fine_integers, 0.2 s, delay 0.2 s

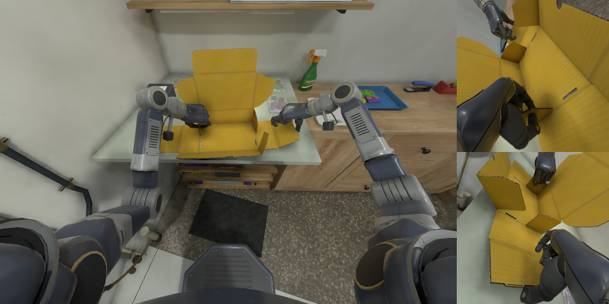R 589 -216 29, 17 8 -98, 27 96 13, 33, tips 15 14 109, 15 80 111, 6 43 74, -10 41 66, -21 39 59. L 586 125 35, 42 6 -91, -15 99 0, 0, tips 16 -35 106, 20 -49 107, 7 -46 59, -10 -43 56, -22 -41 51. Base. Camera 101 0 507, 60 1 -80, 2 -100 0
58877,-21626,2907,4171,29513,1573,3301,1549,1360,10928,1525,7976,11083,616,4346,7434,-975,4061,6619,-2133,3897,5946,58565,12513,3498,-2094,27010,426,0,1566,-3509,10573,1961,-4903,10666,677,-4573,5940,-1044,-4251,5582,-2186,-4149,5068,0,0,0

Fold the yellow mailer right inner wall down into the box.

58873,-19175,8094,4215,29612,1835,3297,1575,1336,10968,1524,7986,11087,617,4346,7443,-976,4060,6630,-2081,3895,5873,58674,12562,1037,-2064,27343,401,0,2041,-5609,9385,2373,-3247,9425,681,-4544,6253,-1068,-4283,5564,-2146,-4145,5062,-1,-1,-2
